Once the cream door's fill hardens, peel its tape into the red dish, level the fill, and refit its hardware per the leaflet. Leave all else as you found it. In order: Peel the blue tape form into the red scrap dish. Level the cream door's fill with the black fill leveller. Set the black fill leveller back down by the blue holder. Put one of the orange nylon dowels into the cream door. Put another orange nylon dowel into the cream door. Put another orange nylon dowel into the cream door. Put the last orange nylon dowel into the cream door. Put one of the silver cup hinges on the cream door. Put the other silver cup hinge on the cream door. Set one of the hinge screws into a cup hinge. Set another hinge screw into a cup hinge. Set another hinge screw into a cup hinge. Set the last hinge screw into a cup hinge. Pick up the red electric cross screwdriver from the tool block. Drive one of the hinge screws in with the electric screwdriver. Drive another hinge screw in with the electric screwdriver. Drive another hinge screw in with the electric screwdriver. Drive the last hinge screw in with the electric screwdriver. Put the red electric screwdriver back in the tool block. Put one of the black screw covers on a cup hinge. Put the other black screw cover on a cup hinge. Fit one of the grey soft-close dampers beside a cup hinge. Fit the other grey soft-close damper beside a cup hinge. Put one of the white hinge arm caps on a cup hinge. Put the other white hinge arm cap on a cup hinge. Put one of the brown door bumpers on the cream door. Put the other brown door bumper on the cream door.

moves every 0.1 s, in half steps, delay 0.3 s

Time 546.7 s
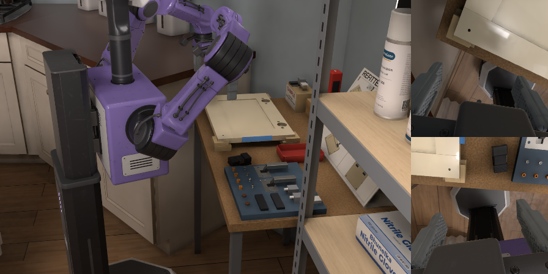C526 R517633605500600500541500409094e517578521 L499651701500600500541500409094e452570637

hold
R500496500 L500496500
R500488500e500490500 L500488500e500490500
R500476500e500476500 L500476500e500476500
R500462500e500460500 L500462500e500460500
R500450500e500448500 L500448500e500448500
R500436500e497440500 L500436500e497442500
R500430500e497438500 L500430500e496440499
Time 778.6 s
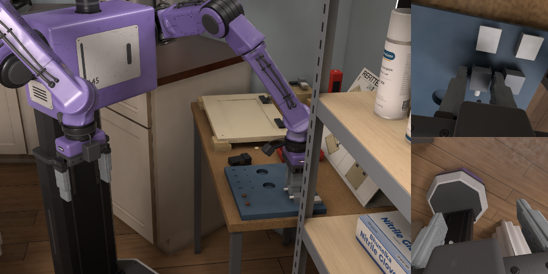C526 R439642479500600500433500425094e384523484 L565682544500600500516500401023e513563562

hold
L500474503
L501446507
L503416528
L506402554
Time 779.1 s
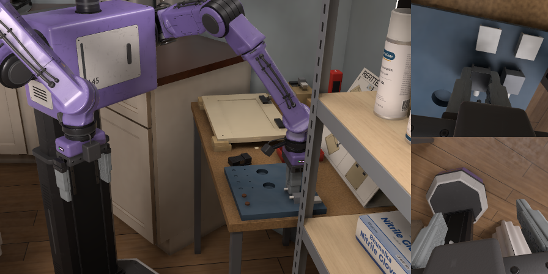C526 R439642479500600500433500425094e384523484 L565682545500600500516500401023e513563562

L510410586
L513424612
L516446631e513440558
L517462639
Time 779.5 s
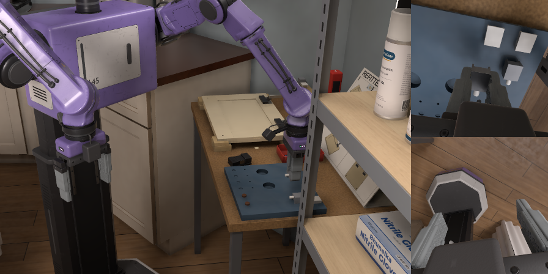C526 R439642479500600500433500425094e384523484 L566668551501600499516499401023e511551566

L517474644501502501500
L517482644
L516490646
L517496647501500501500
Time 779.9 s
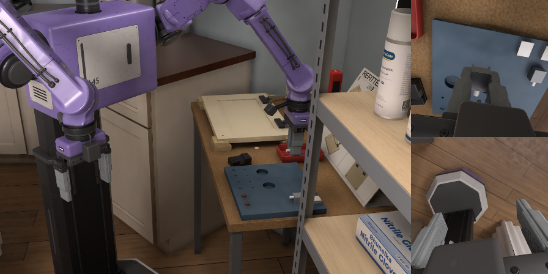C526 R439642479500600500433500425094e384524484 L569661571500600499515499401023e514543575

L517498647
L517500647
L517500647
L517500647e534502579
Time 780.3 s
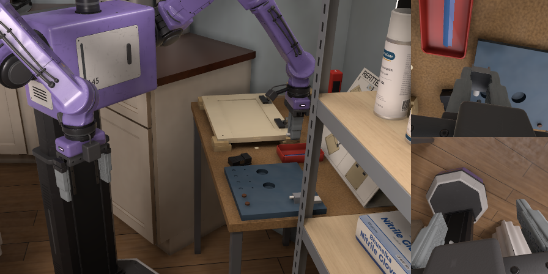C526 R439642479500600500433500425094e384524484 L572660593500600500515500401023e520539587

L519500648e531506579
L517500647
L517500647
L516502646
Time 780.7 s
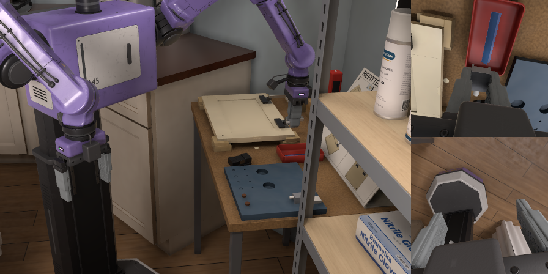C526 R439641479500600500433500425094e384523484 L575660615499600500515500401023e525539600

L516510643
L515524633
L510542598
L506552559
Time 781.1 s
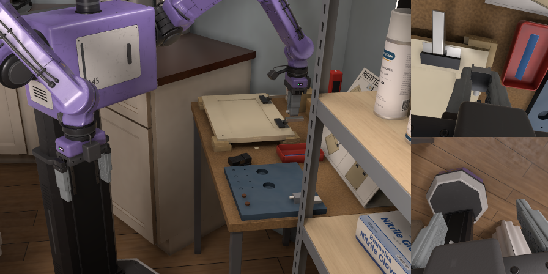C526 R439642479500600500433500425094e384523484 L578660637499600499515500401023e529541613

L503544525
hold
hold
L499502499
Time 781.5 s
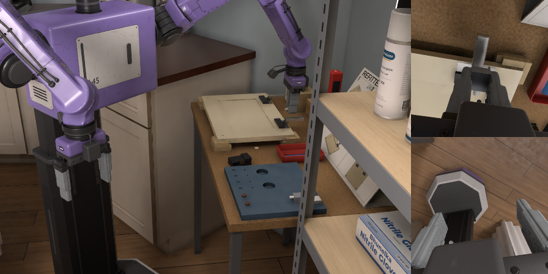C526 R439641479500600500433500425094e384523484 L579667649499600500515500401023e533547622

hold
hold
L500504500
L499508501
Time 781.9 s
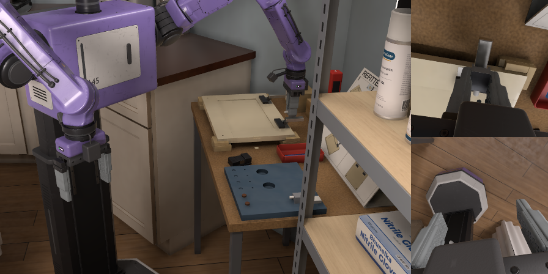C526 R439641479500600500433500425094e384523484 L579668650500600500515500401023e533548622

L499510501
L497512500
L500510500
L500508500
L500504497500502500500
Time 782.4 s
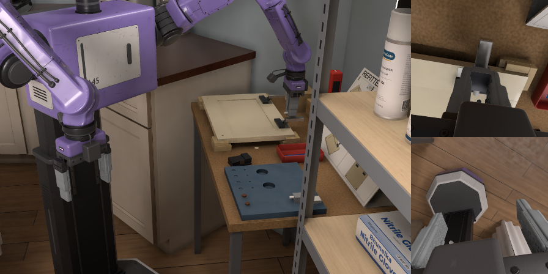C526 R439642479500600500433500425094e384523484 L579669650500600500515500401023e534549623

L501504496
L500504494
L501506493
L500504497
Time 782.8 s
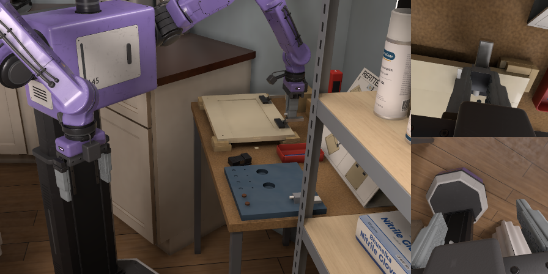C526 R439641479500600500433500425094e384523484 L579670650500600500515500401023e534549623

L501504499
L500506500
L500512500
L500516500
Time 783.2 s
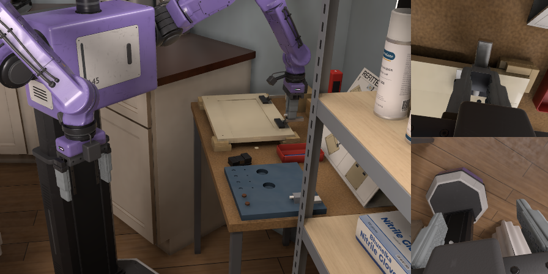C526 R439641479500600500434500425094e384523484 L579671649499600500514501401023e534550622

L500518500
L500520500
hold
hold
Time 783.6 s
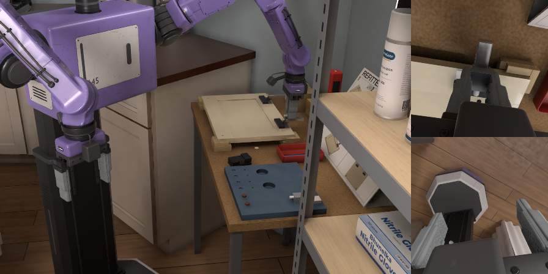C526 R439641479500600500433500425094e384523484 L579671649500600500514500401023e535550623

hold
L501508499
L500500500
hold
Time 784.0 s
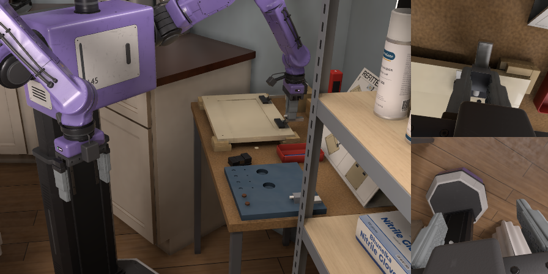C526 R438642479500600500433500425094e384523484 L579671649500600500514500401023e535551623

L500498500500500500510
hold
hold
hold
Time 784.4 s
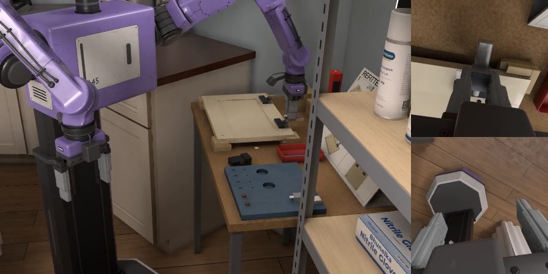C526 R439642479500600500433500425094e384523484 L579671649500600500514500401023e534550623

hold
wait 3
L499476493
L499454482
L496448445
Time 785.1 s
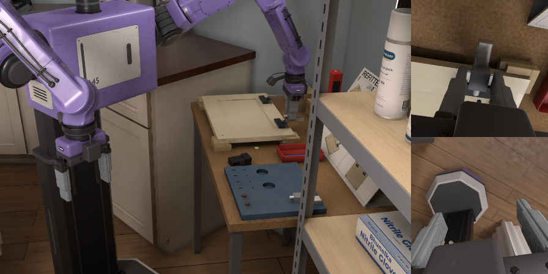C526 R439641479500600500433500425094e384523484 L579671649500600500514500401033e534550623

L491458407e477462432
L487476374e478470417
L485488359e478480408
L485496353499498501500e478486408
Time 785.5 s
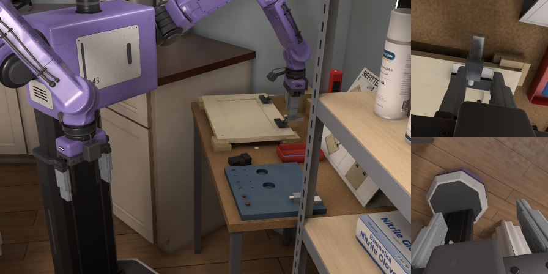C526 R439641479500600500433500425094e384523484 L578665643500600500514500401033e532545618

L485500353
L485500353
L484500352
L484500352
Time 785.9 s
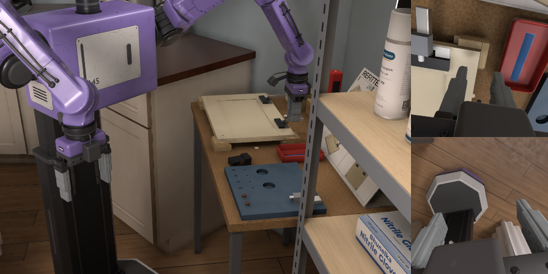C526 R439641479500600500433500425094e384523484 L576663622500600500515500401033e528542604

L485500350
L484502352
L485502350
L484500352
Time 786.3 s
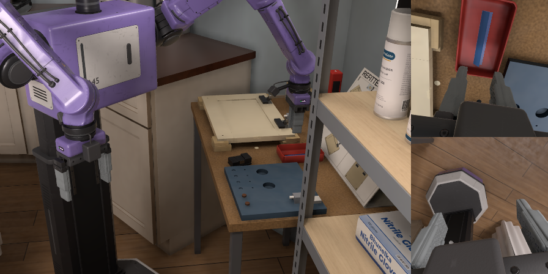C526 R439641479500600500433500425094e384523484 L574663599500600500515500401033e524542591

L485500350
L484500352e457526424
L485500350
L484502352
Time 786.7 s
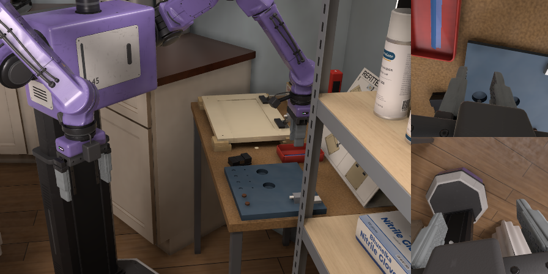C526 R439641479500600500433500425094e384523484 L572663577500600500515500401033e518544579

L484504352
L485514356
L485526364e490552462
L490540394
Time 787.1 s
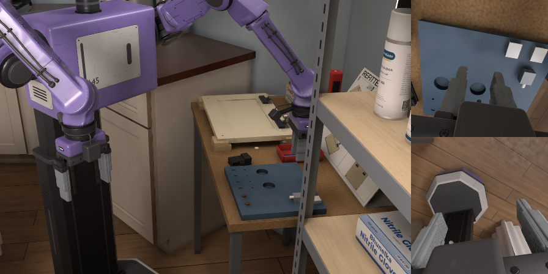C526 R439642479500600500433500425094e384523484 L570664554500600500515500401033e512549568

L493548428
L496540462
hold
hold
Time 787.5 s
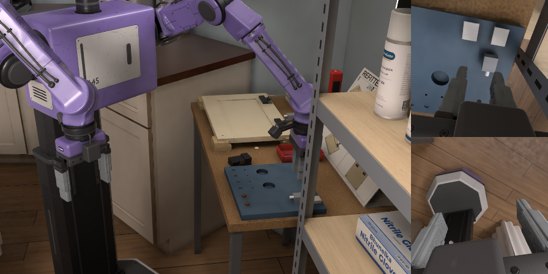C526 R439642479500600500433500425094e384523484 L568668536499600500515500401033e511558562

hold
hold
hold
L501520501
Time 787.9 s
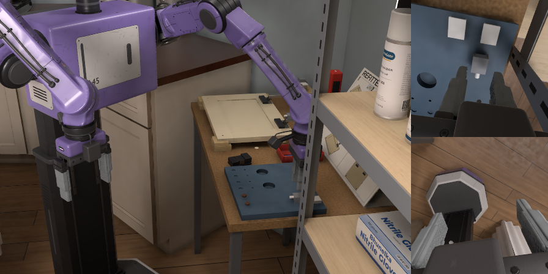C526 R439641479500600500433500425094e384523484 L567671534499600500515500401033e512560562

L501540501500498500500
L501556501
L501558501
L501544499
L500530500
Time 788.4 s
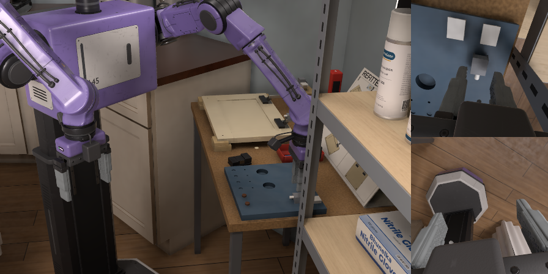C526 R439641479500600500433500425094e384524484 L568675534499600500515500401033e513564561

hold
hold
hold
L500500500500500500467
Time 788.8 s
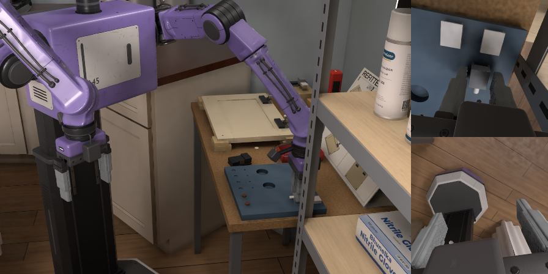C526 R439642479500600500433500425094e384523484 L568681534499600500516500401033e514568561

hold
hold
L500500500
hold
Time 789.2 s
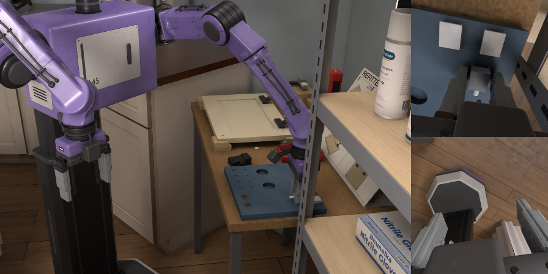C526 R439642479500600500433500425094e384524484 L568682534499600500516500401023e514568561

hold
L500472503
L500442508
L502412533
L500400562
L499408598
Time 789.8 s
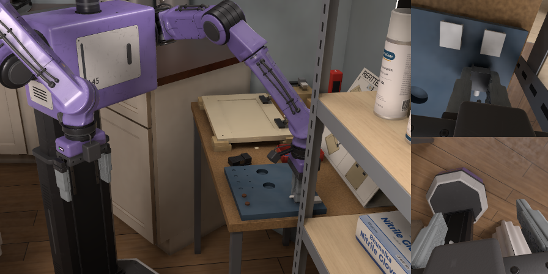C526 R439642479500600500433500425094e384524484 L568679534499600500516500401023e514566561

L499424623500500500500
L500446641
L501462650e509434562
L501476656e517448565
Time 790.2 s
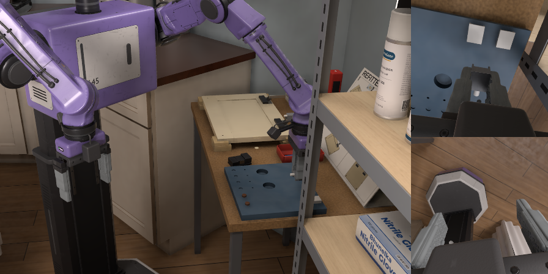C526 R439642479500600500433500425094e384524484 L568665546500600499516499401023e512551567

L501486656e521456569
L501492656
L499496657
L499500657
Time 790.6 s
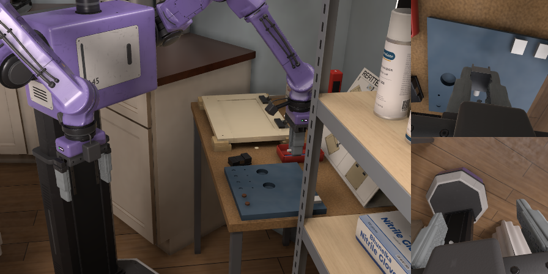C526 R439642479500600500433500425094e384524484 L568660569500600499516499401023e514541577

L499500657
L501500656
L499500657
L501500656
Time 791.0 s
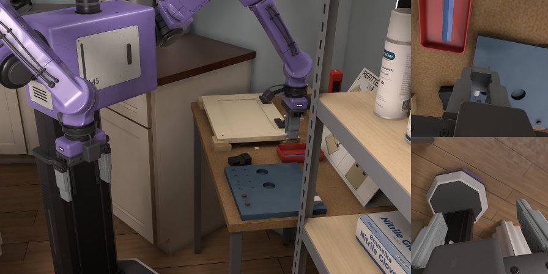C526 R439642479500600500433500425094e384524484 L569660592500600499516499401023e519537590

L499502657
L501502656
L501502656
L501500656
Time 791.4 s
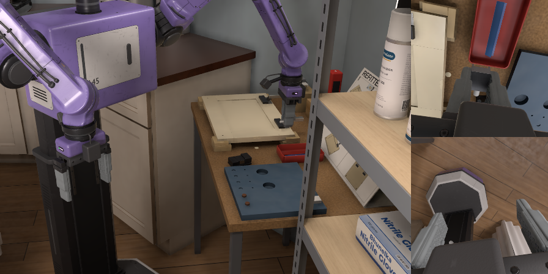C526 R439642479500600500433500425094e384524484 L569660616500600499515499401023e523535605

L499500657503500500500
L501500656
L501500656
L501500656e506526582
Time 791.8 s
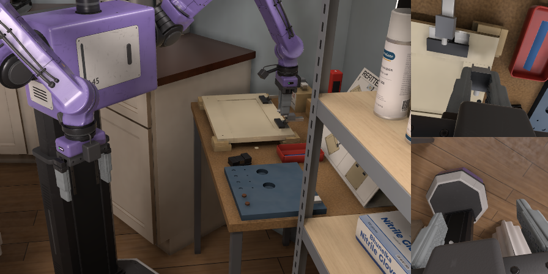C526 R439642479500600500433500425094e384524484 L569660640500600499515499401023e525536620

L501500656e505532581
L499500657
L501500656
L501500656
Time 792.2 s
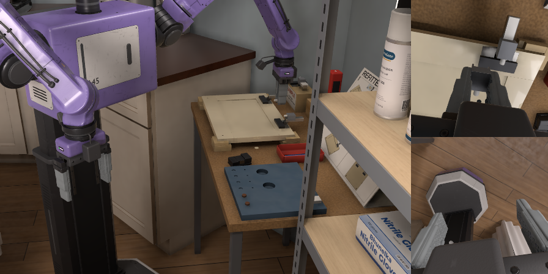C526 R439641479500600500433500425094e384523484 L570660663500600500515500401023e526540633

L499502654
L499510651
L499522640e506578568
L500540605e510578549
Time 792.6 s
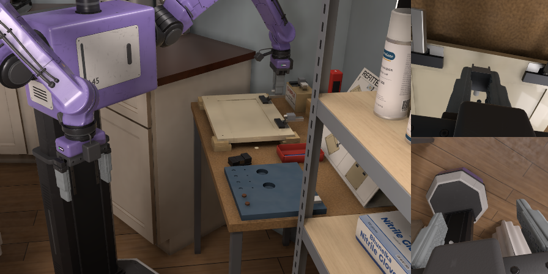C526 R439641479500600500433500425094e384524484 L570660687500600499515499401023e526547646

L500552565
L500544528
hold
hold
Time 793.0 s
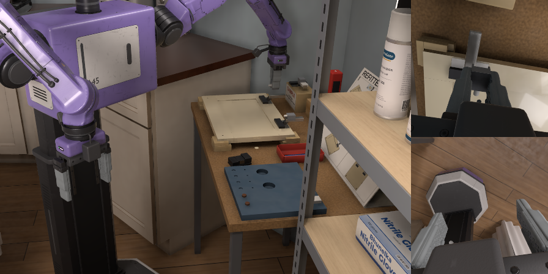C526 R439641479500600500433500425094e384524484 L570664705500600499515499401023e527558655

hold
hold
hold
L500506503500502500500
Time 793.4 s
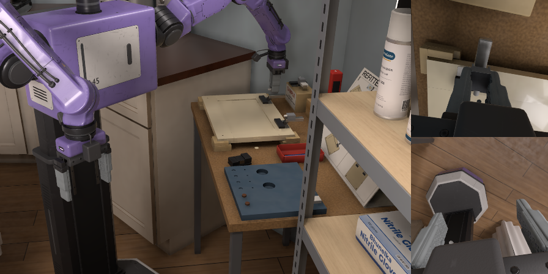C526 R439641479500600500433500425094e384524484 L570668706500600500515500401023e527561656

L499510504
L499512504
L499512501
L500510500
L501508499
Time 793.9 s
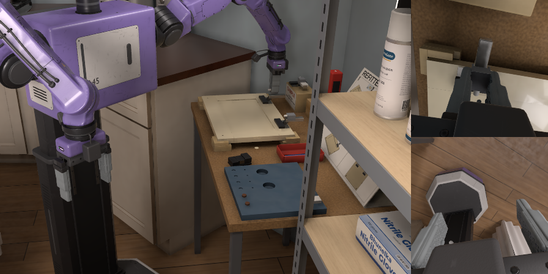C526 R439641479500600500433500425094e384524484 L570669707500600500515500401023e527562657

hold
L501504496
L500506494
L501506493
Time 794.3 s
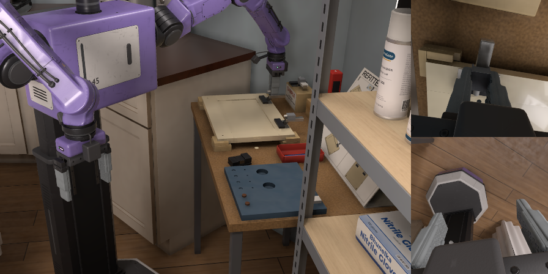C526 R439641479500600500433500425094e384524484 L570670707500600500515500401023e527563657

L501506496
L501508499499500501500
L501510501
L499512501
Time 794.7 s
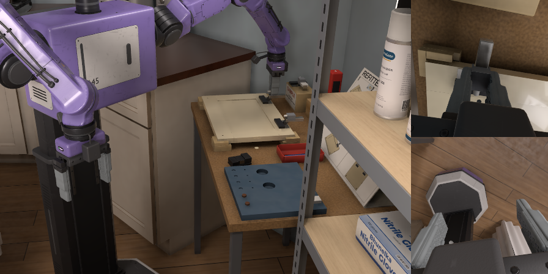C526 R439642479500600500433500425094e384524484 L570670706500600500515500401023e527563657

L500514500
L500520500
hold
L500520500
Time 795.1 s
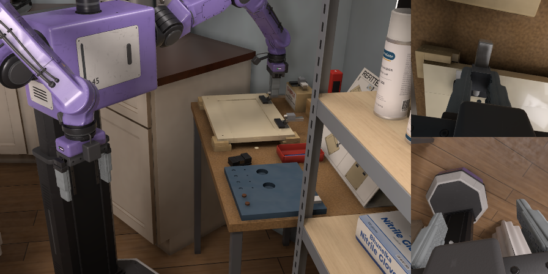C526 R439641479500600500433500425094e384524484 L570671706500600500514500401023e527564657

hold
hold
L500510500
L500502500
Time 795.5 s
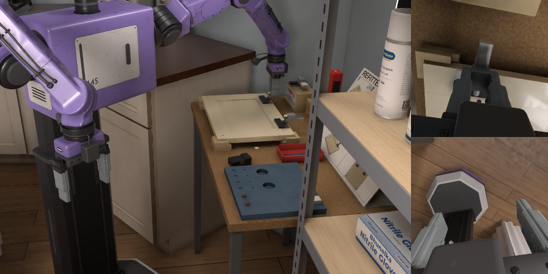C526 R438642479500600500433500425094e384524484 L570671706500600500514500401023e527564657

L500500500
L500500500500500500510
hold
L500498500
L500498500
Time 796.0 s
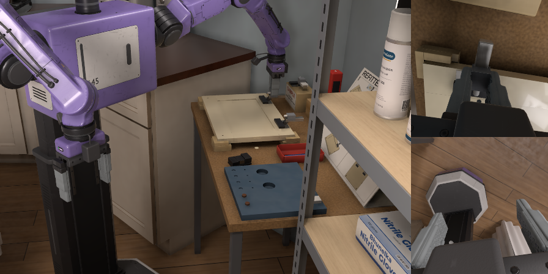C526 R439642479500600500433500425094e384524484 L570671706500600500514500401023e527563657

hold
hold
hold
hold
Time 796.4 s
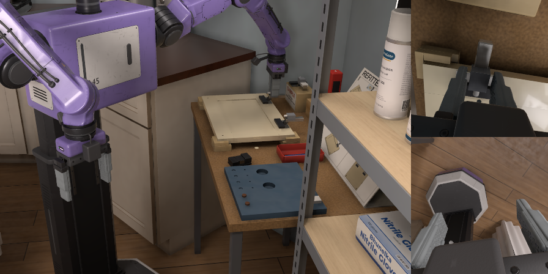C526 R439641479500600500433500425094e384524484 L570671706500600500514500401033e527563657

L500474494
L500450483
L504440448
L504450408
L505468376
L507484360
